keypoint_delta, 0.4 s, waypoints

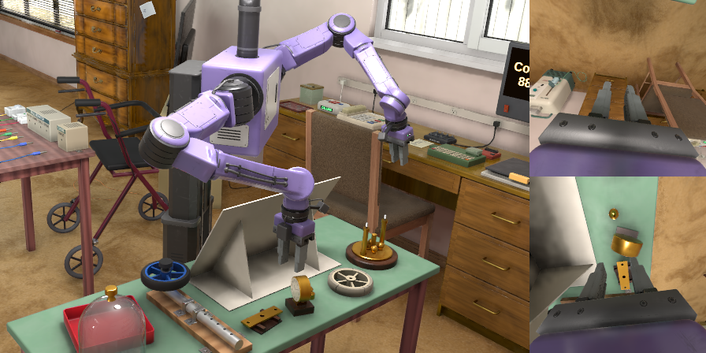R 112 752 1399, 1 100 1, 72 0 -70, 43. L 483 653 1962, 24 95 19, -63 0 77, 26. Base. Camera 884, 2 35 94, 100 -6 0

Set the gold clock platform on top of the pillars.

R437549431500500499497499496 L501501500499499502498500502 B500500500
